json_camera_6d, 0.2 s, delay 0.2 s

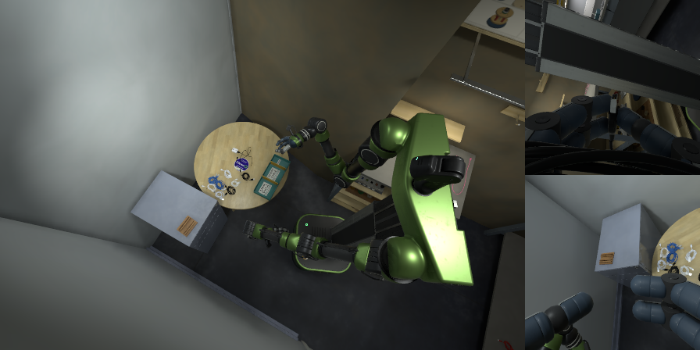R 72 -134 1326, -81 32 48, 24 -57 79, 30, tips 0 -24 129, 12 23 131, -12 23 131. L 141 344 1504, 98 5 20, -19 56 81, 1, tips 0 11 144, 12 -7 146, -12 -8 146. Base. Camera 1984, 1 -36 -93
{"right": {"position": [0.072, -0.134, 1.326], "rotation": [-0.529, -0.755, -0.387, 0.237, -0.570, 0.787], "gripper": 0.030, "thumb": [0.000, -0.024, 0.129], "index": [0.012, 0.023, 0.131], "middle": [-0.012, 0.023, 0.131]}, "left": {"position": [0.141, 0.344, 1.504], "rotation": [0.070, 0.828, -0.556, -0.192, 0.558, 0.807], "gripper": 0.001, "thumb": [0.000, 0.011, 0.144], "index": [0.012, -0.007, 0.146], "middle": [-0.012, -0.008, 0.146]}, "base": [0.000, 0.000, 0.000]}

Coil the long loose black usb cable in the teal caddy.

{"right": {"position": [0.072, -0.133, 1.326], "rotation": [-0.529, -0.755, -0.387, 0.237, -0.570, 0.787], "gripper": 0.030, "thumb": [0.000, -0.024, 0.130], "index": [0.012, 0.023, 0.131], "middle": [-0.012, 0.022, 0.130]}, "left": {"position": [0.125, 0.301, 1.481], "rotation": [0.792, 0.565, -0.231, 0.075, 0.285, 0.956], "gripper": 0.000, "thumb": [0.000, -0.004, 0.138], "index": [0.012, 0.003, 0.141], "middle": [-0.012, 0.004, 0.141]}, "base": [0.000, 0.000, 0.000]}
